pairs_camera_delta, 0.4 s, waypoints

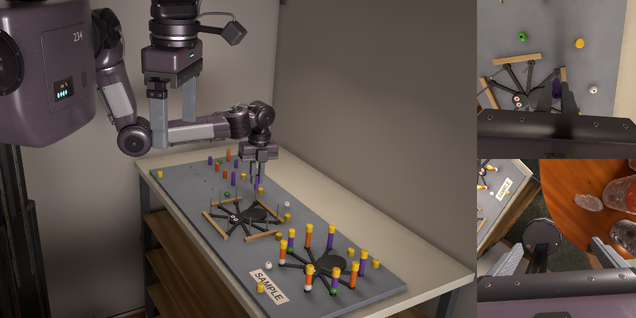R -93 -49 712, -4 91 40, -24 38 -89, 110. L 54 62 1455, -4 91 41, 96 -7 26, 12. Base. Camera 745, 4 -91 -40

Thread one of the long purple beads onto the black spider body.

R: position x=+0 y=+0 z=+0 | L: position x=-1 y=+41 z=+17 grip=-12 | base forward=+0 left=+0 turn_left=+0.0
